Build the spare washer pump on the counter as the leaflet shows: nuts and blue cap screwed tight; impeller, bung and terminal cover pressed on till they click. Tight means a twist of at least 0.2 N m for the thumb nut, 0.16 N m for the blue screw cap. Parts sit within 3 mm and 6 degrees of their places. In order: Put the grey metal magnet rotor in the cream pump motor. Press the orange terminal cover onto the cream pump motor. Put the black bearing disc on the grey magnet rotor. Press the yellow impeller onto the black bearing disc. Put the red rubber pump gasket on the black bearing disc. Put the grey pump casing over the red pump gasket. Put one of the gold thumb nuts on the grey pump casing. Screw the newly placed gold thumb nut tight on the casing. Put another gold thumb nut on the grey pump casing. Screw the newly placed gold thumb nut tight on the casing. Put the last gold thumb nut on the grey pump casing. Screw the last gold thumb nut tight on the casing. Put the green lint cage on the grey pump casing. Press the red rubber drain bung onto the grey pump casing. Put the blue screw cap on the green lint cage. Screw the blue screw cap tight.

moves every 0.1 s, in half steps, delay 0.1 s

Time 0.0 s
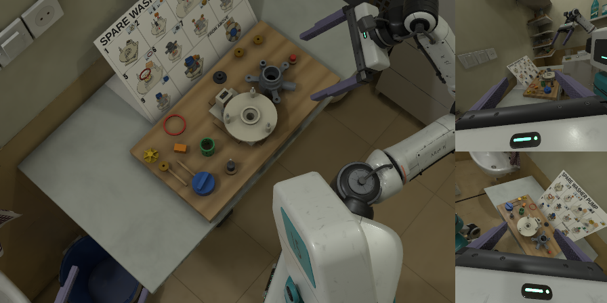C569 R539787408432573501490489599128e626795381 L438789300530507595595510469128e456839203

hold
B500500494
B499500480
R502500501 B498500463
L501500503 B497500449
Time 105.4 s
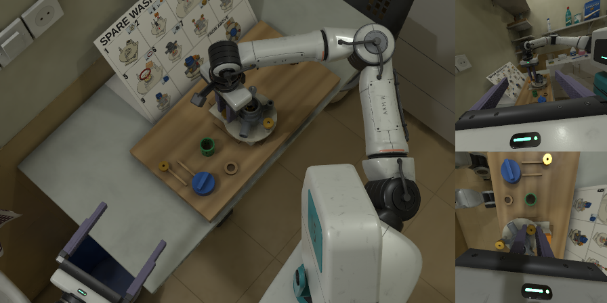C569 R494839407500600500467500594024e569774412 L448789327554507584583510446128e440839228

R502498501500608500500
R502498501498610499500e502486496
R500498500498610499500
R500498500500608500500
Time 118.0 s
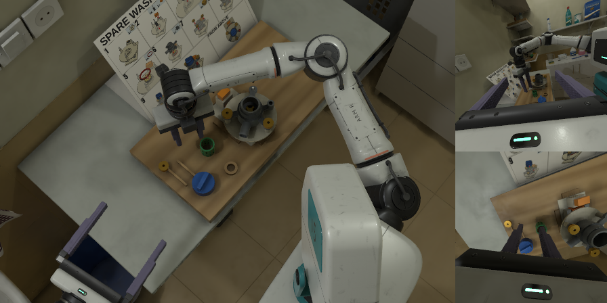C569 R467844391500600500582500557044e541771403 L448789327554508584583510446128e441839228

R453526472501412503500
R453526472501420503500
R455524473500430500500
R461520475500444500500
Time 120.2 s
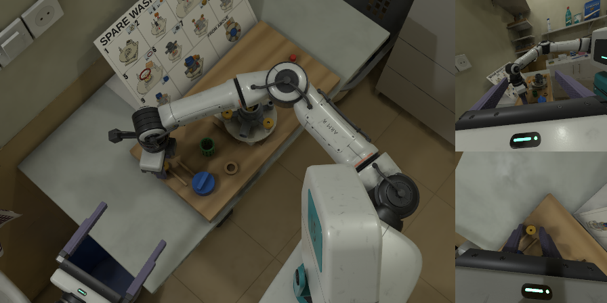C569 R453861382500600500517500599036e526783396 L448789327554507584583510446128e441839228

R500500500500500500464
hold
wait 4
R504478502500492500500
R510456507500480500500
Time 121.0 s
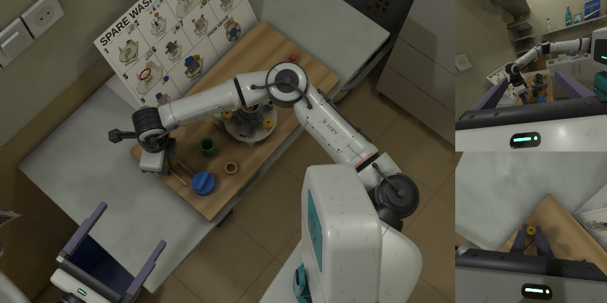C569 R454859382500600500515500599024e527782396 L448789327554507584583510446128e441839228

R525440518499460502500
R543436531498440499500
R555438543498424499500
R562448546501416498500e563476531
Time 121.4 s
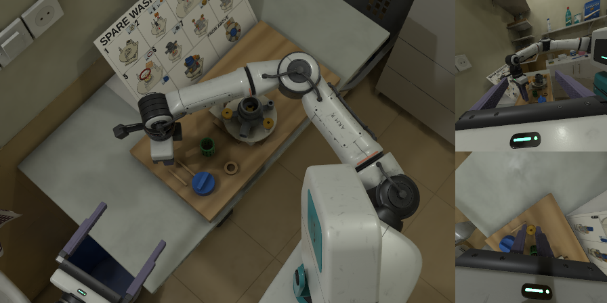C569 R462846388499600500472500596024e537777402 L448789327554507584583510446128e441839228

R562458546501412498500
R561464545501412498500
R558468546501412498500
R557470544500412500500
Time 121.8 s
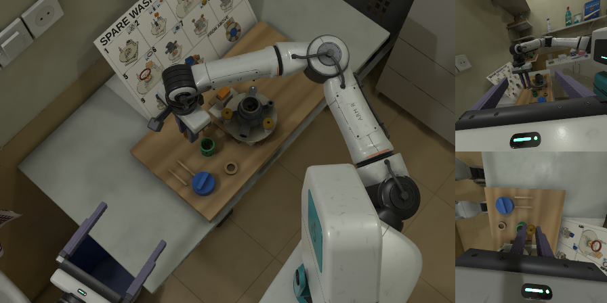C569 R474838397499600500423499564024e551775408 L448789327554507584583510446128e441839228

R557474544498412499500
R559474545501410498500
R561476545501410498500
R563478549501412498500e558498509
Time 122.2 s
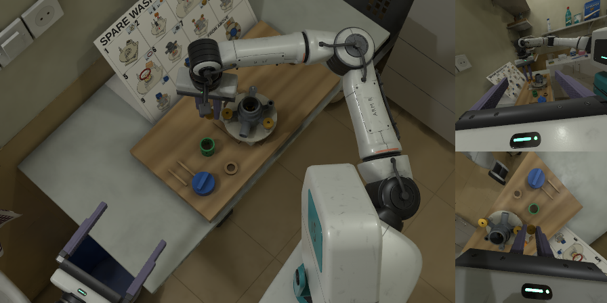C569 R487832407499600499400499501024e564776412 L448789327554507584583510446128e441839228

R568480553500412500500
R570484554500412500500
R571498552501422498500
R562512546501436498500
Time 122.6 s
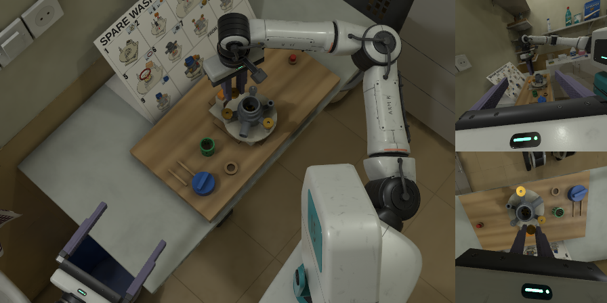C569 R505828419499600499425499434024e578779413 L448789327554507584583510446128e441839228

R542526533501454498500
R521532516502470501500
R506520505502486501500
R502506501
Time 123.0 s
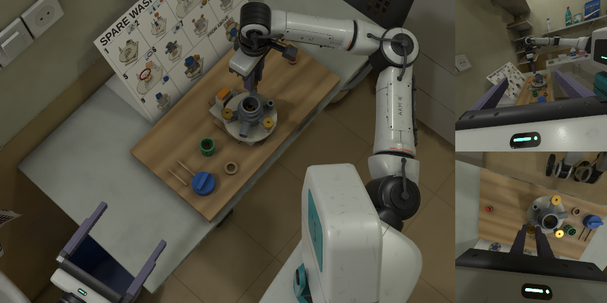C569 R511834424499600500443499418024e584782413 L448789327554507584583510446128e440839228

hold
hold
R499504502500486500500
R499508502500472500500
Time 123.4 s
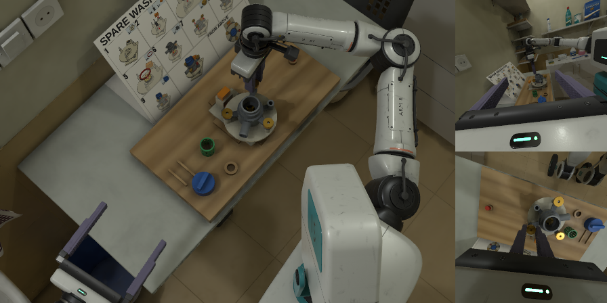C569 R511834424500600500445500417024e584782413 L448789327554507584583510446128e440839228

R497510501500468500500
R498510499500470500500
R500510500500482500500
R500512500500492500500
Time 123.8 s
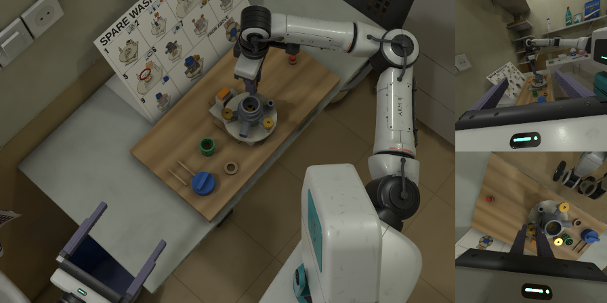C569 R511836424500600500465499406024e584783413 L448789327554507584583510446128e440839228

R500514500
R500514500
R500510500
hold
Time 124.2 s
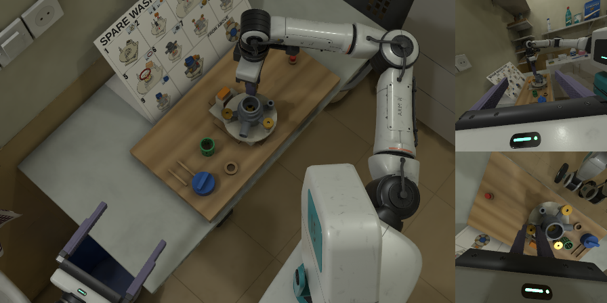C569 R511839424500600500467500406024e584784414 L448789327554507584583510446128e440839228

hold
R499502502500508500500
R499502502500546500500e498492499
R499502502500588500500
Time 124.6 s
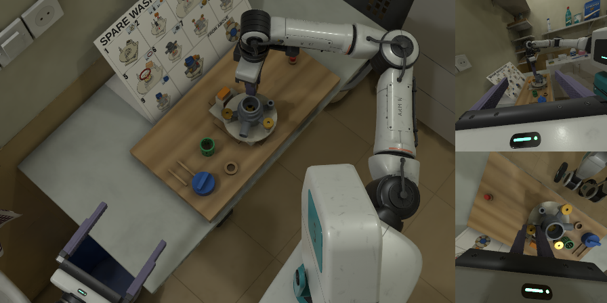C569 R511839424500600500453500412024e584784413 L448789327554507584583510446128e441839228

R499502502500606500500
R499502502500610500500
R499502502500610500500
R499502502498610499500e498492499
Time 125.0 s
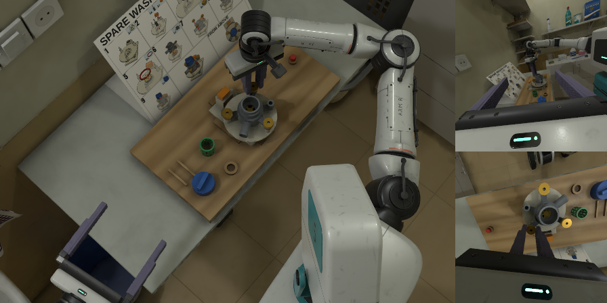C569 R511839424500600500403500474024e584784413 L448789327554507584583510446128e441839228

R499502502498610499500
R499502502501610498500
R499502502501608498500
R499502502500608500500
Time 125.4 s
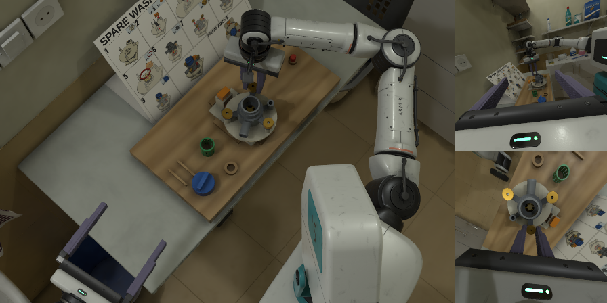C569 R511839424500600500422500562024e584783413 L448789327554507584583510446128e441839228

R499502502498610499500e501490498
R499502502498610499500
R499500502500610500500
R499500502500610500500
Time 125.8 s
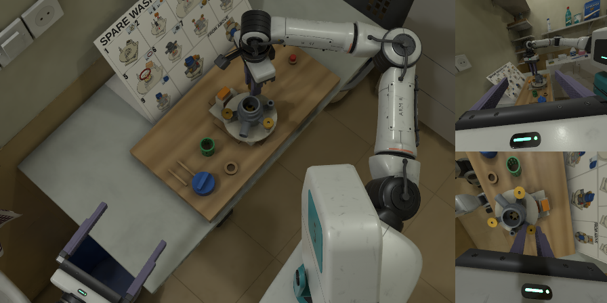C569 R511839424500600500483500599024e585781413 L448789327554507584583510446128e440839228

R499500502498610499500
R499500502498610499500
R499500502498608499500e498492499
R499500502500608500500
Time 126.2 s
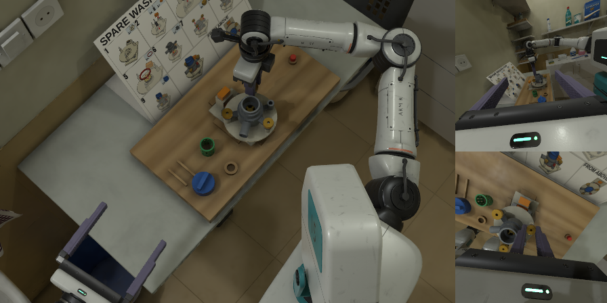C569 R511839424500600499562501579024e584781413 L448789327554507584583510446128e440839228

R499500502500610500500
R499500502500610500500
R499500502501608498500
R499500502501608498500e496490498
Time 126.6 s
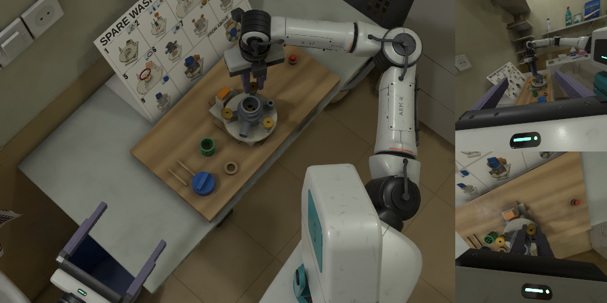C569 R511839424500600499600500507024e585781413 L448789327554507584583510446128e441839228

R499500502501608498500
R499500502501608498500
R499500502498608499500
R499500502498608499500e498494499
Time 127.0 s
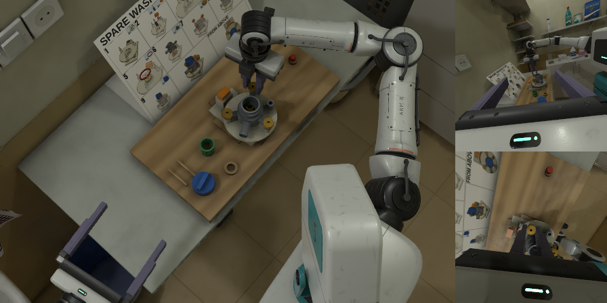C569 R511839424499600500572500431024e585780413 L448789327554507584583510446128e441839228

R499500502499610497500
R499500502499602497500
R499498502500562500500
R499498502500520500500
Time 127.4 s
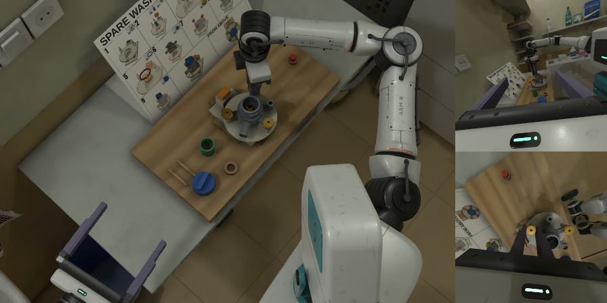C569 R511839424500600500512500401024e585779413 L448789327554507584583510446128e441839228

hold
hold
R499500502500500500510
R499500502500500500507
hold
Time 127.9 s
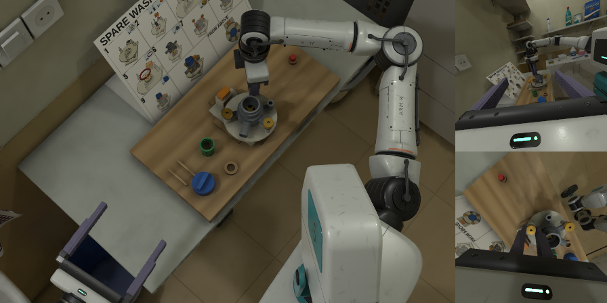C569 R511839424500600500511500401034e585779413 L448789327554507584583510446128e441839228

R500500500
R501500498500492500500
R501500498500454500500
R500500500500412500500e503498499
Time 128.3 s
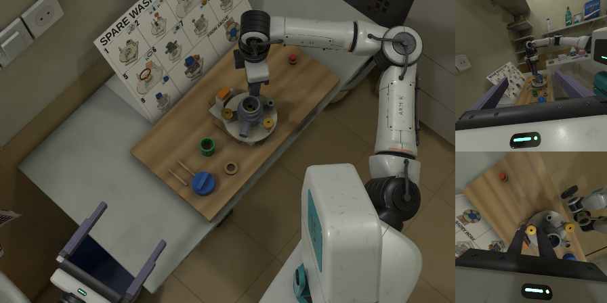C569 R511839424500600500526500403031e585779413 L448789327554507584583510446128e441839228

R500500500500394500500
R500498500500392500500
R500500500500392500500
R500502500500390500500
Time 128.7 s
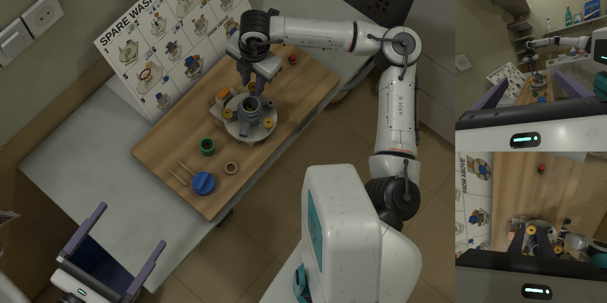C569 R511839424500600500588499453031e584780413 L448789327554507584583510446128e441839228

R500500500499390502500e500500500
R500500500499392502500
R500500500499392502500
R500500500500392500500
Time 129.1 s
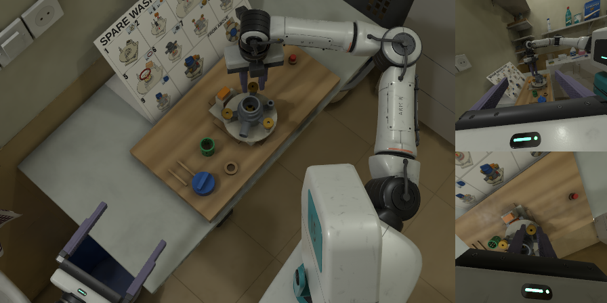C569 R511839424500600499594500534031e584781413 L448789327554507584583510446128e440839228

R500500500502392501500
R500500500502392501500e503496499
R502500501500392500500
R500498500499390502500
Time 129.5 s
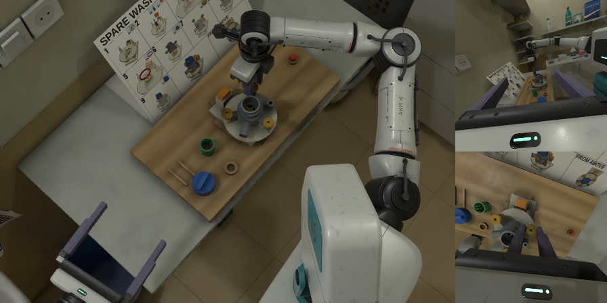C569 R511839424500600500538500593031e584781413 L448789327554507584583510446128e440839228

R500500500499390502500
R500500500500392500500
R500500500500392500500
R500500500500392500500e500500500
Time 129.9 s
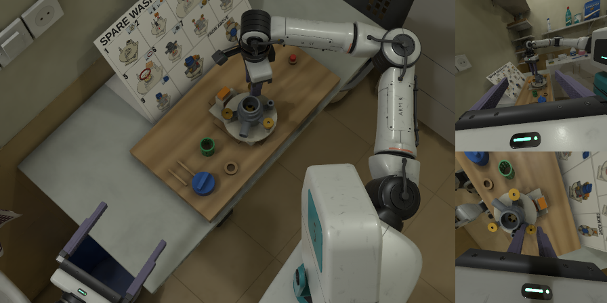C569 R511839424500600499447500585031e584783413 L448789327554507584583510446128e440839228

R500502500500392500500
R498500499500390500500
R500500500500392500500
R500500500500392500500e503496499
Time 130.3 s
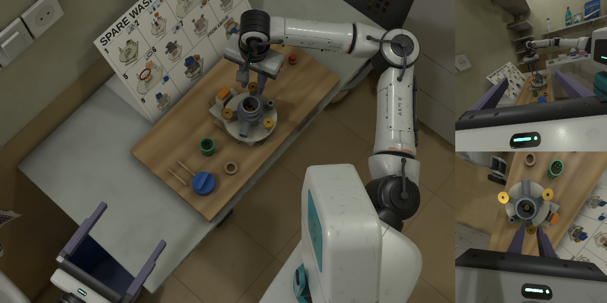C569 R511839424500600500404500528031e584783413 L448789327554507584583510446128e440839228

R500500500500392500500
R500498500499392502500
R500502500500390500500
R500500500500390500500
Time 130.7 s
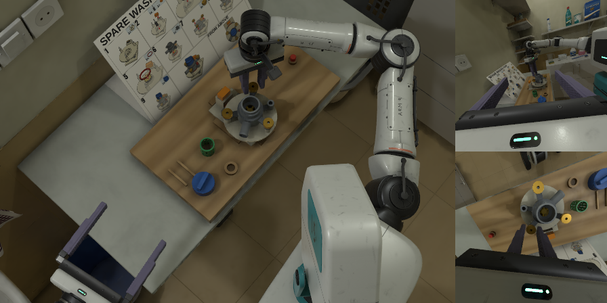C569 R511839424500600499415500448031e584783413 L448789327554507584583510446128e440839228

R500500500500392500500
R500500500500400500500e503496499
R500500500500438500500
R500498500500478500500
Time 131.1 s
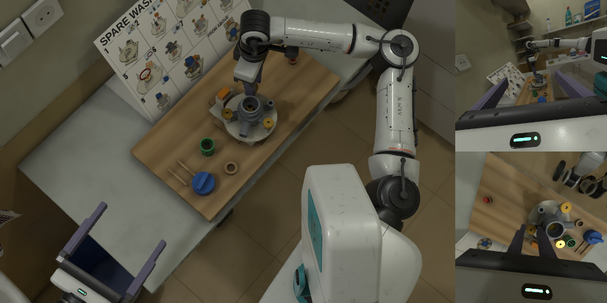C569 R511839424500600499467499406031e584783413 L448789327554507584583510446128e441839228

hold
R500502500500502500469
hold
hold
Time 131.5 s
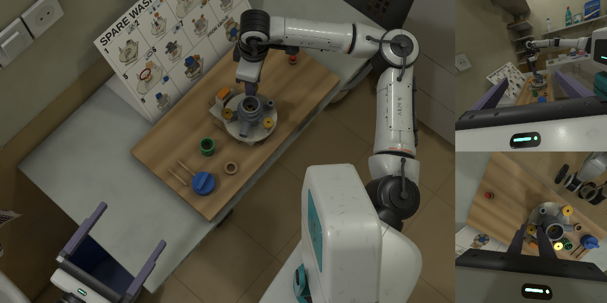C569 R511839424500600499468499405031e584783413 L448789327554507584583510446128e441839228

hold
hold
hold
R500500500500506500500
R500500500500546500500
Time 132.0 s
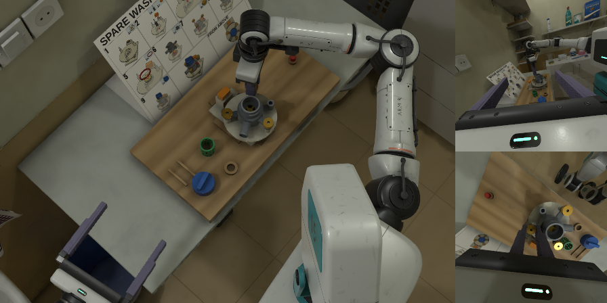C569 R511839424500600499466499406024e584783413 L448789327554507584583510446128e440839228

R500500500500588500500
R500500500500606500500
R500500500501608498500
R500500500501608498500e498494499
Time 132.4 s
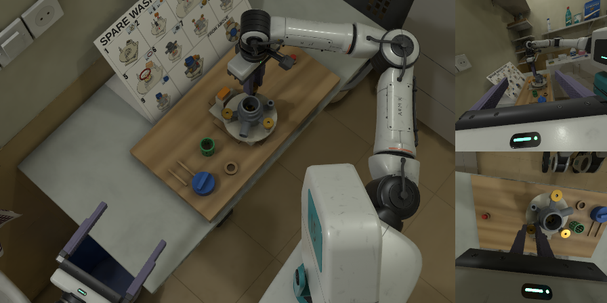C569 R511839424500600499411500454024e584784413 L448789327554507584583510446128e441839228

R500500500500608500500
R500500500500610500500
R500500500501610498500
R500498500499608497500e498492499
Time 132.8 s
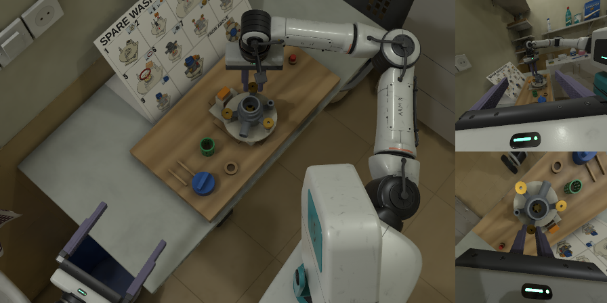C569 R511839424500600500403500525024e584783413 L448789327554507584583510446128e440839228

R500498500498608499500
R500498500500610500500
R500498500501610498500
R498498499499608497500e496490498
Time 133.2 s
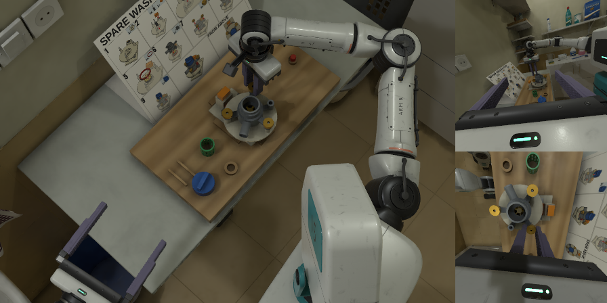C569 R511839424500600500454500589024e585782413 L448789327554507584583510446128e441839228

R497498501498608499500
R497498501500610500500
R499498502500610500500
R499498502500608500500
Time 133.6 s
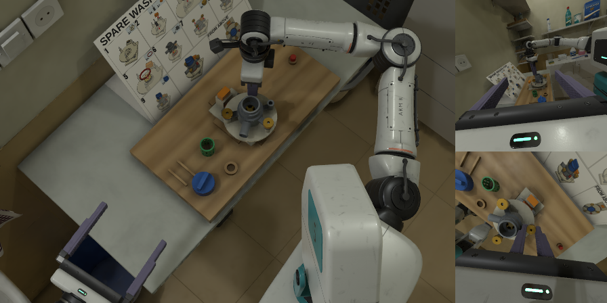C569 R511839424500600500535500594024e584781413 L448789327554507584583510446128e440839228

R499498502500608500500e501490498
R499498502500610500500
R499498502500610500500
R499498502500610500500
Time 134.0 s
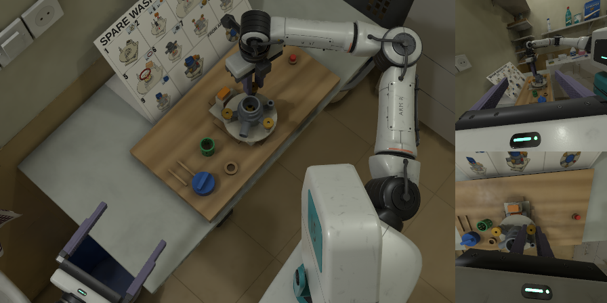C569 R511839424500600499596500527024e585780413 L448789327554507584583510446128e440839228

R499498502500610500500
R499498502501608498500
R499498502501608498500e496490498
R499498502498610499500
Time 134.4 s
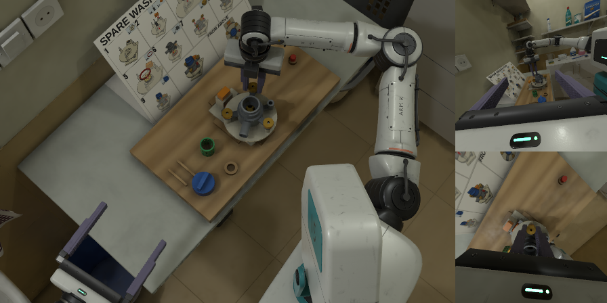C569 R511839424500600500590500456024e585780413 L448789327554507584583510446128e440839228

R501498503498610499500
R501498503501608498500
R501498503499602497500
R501498503499564497500e496490498
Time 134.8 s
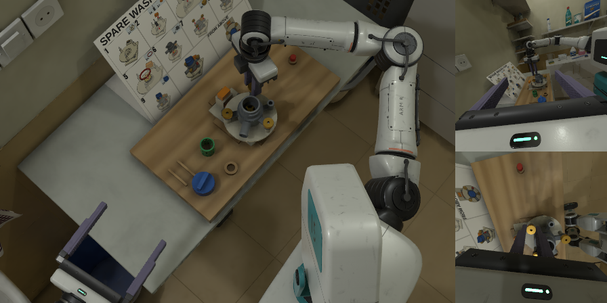C569 R511839424500600500528500404024e585779413 L448789327554507584583510446128e440839228

hold
R502498501500502500500
R502498501500500500500
hold
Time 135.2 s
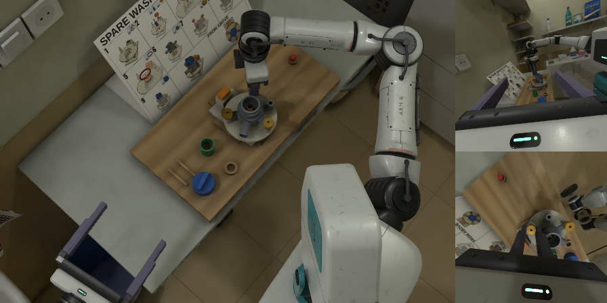C569 R511839424500600500510500400024e585778412 L448789327554507584583510446128e441839228

hold
R502498501500500500510
R502498501500500500507
hold
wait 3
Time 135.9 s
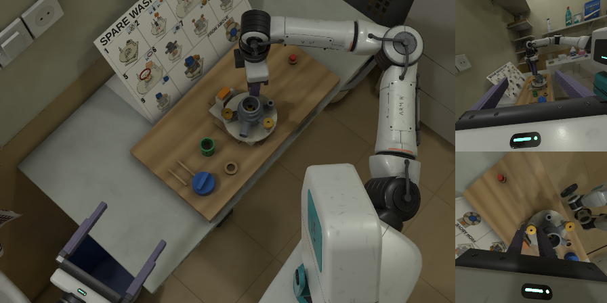C569 R511839424500600500510500400031e585778412 L448789327554507584583510446128e441839228

R498500499500478500500
R498500499500434500500
R500500500500402500500
R502500501500392500500
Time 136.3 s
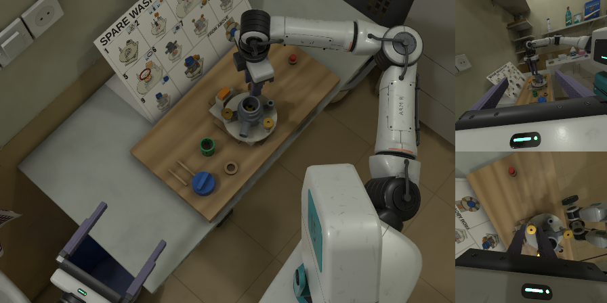C569 R511839424500600499551499414031e584779413 L448789327554507584583510446128e441839228

R500500500500392500500
R500502500500392500500e500500500
R500500500501390503500
R500500500501390503500
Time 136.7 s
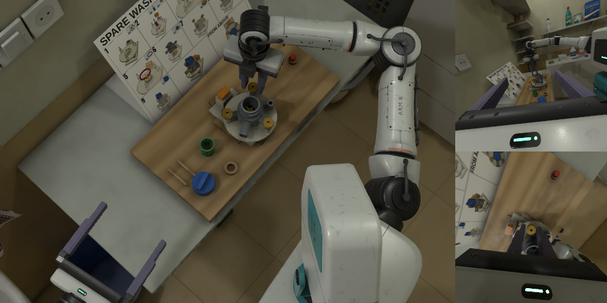C569 R511839424500600500600500491031e585780413 L448789327554507584583510446128e441839228

R500500500500392500500
R500500500500392500500e496498500
R500500500500392500500
R500500500500392500500
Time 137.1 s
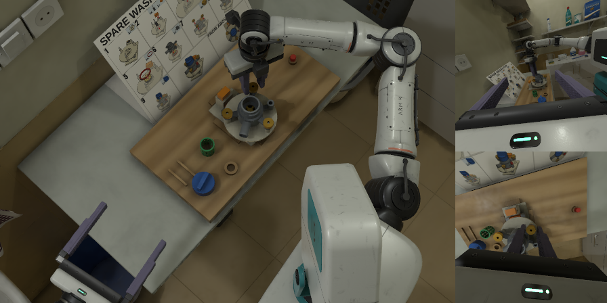C569 R511839424500600499574500567031e584780413 L448789327554507584583510446128e441839228

R500500500499390502500
R500500500499390502500
R500500500500392500500e500500500
R500500500502392501500
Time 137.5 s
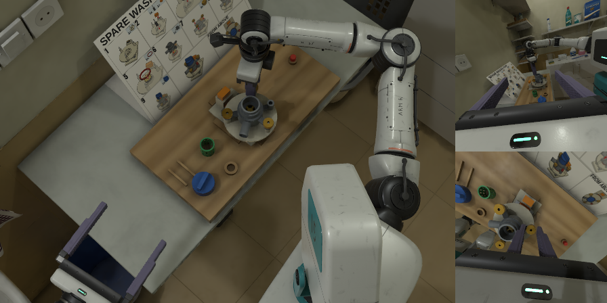C569 R511839424500600499500501600031e584782413 L448789327554507584583510446128e441839228

R500500500500392500500
R502500501500392500500
R499500502499390502500e500500500
R500500500500390500500
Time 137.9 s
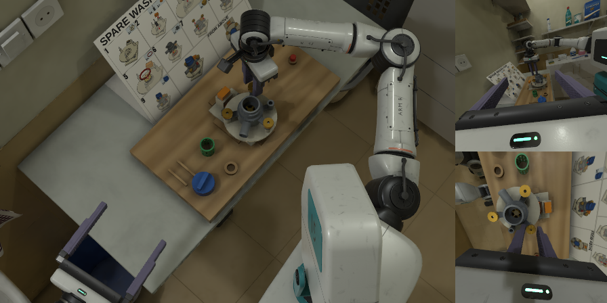C569 R511839424500600499425500566031e584782413 L448789327554507584583510446128e441839228

R498500499500392500500
R498500499500392500500
R500500500500392500500
R500500500500392500500e503498499
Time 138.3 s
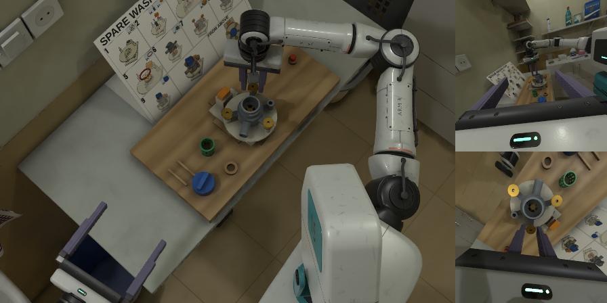C569 R511839424500600500401500490031e584783413 L448789327554507584583510446128e441839228

R502500501500390500500
R500500500500390500500
R500500500500392500500
R500500500500392500500
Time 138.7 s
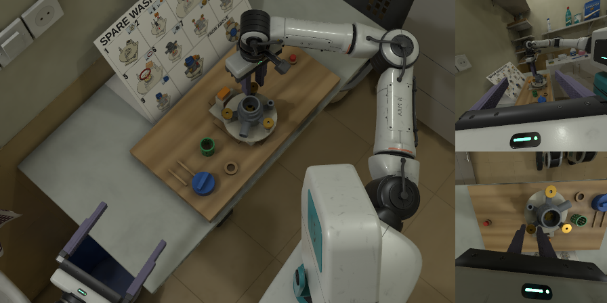C569 R511839424500600500441500419031e584784413 L448789327554507584583510446128e440839228

R500500500500412500500e500498500
R500500500500456500500
hold
R500500500
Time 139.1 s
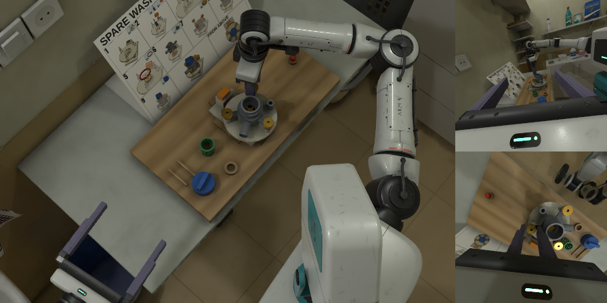C569 R511839424500600499468500405031e584784413 L448789327554507584583510446128e441839228

R500500500500500500469
hold
hold
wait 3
R502500501500522500500
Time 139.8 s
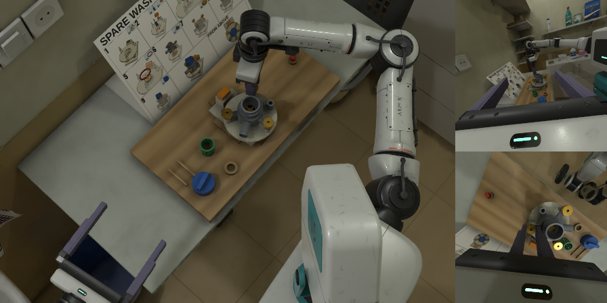C569 R511839424500600499468499405024e584784413 L448789327554507584583510446128e441839228

R502500501500564500500
R500500500500594500500
R500500500500604500500
R500500500500604500500e498492499
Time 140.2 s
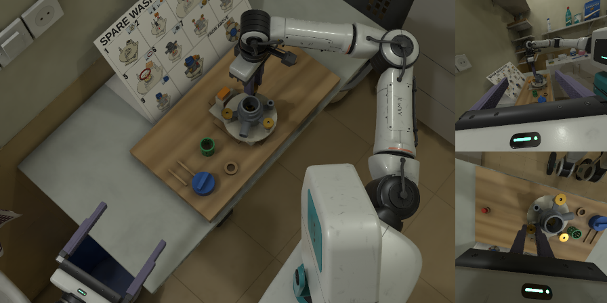C569 R511839424500600500425499434024e584784414 L448789327554507584583510446128e441839228

R500500500500604500500
R500500500500606500500
R500500500499606497500
R500500500498606499500
